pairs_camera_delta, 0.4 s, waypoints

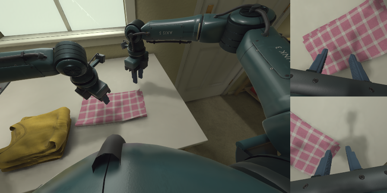R -35 -89 542, -2 65 76, 54 -63 55, 33. L -177 3 442, -5 42 91, 84 50 -19, 51. Base. Head -14 48. Camera 1228, 0 -66 -75

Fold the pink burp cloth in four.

R: position x=-1 y=+12 z=+0 rotation rx=+3.7 ry=+10.7 rz=+14.1 | L: position x=+52 y=+9 z=-2 rotation rx=+4.5 ry=-6.1 rz=-13.2 grip=-14
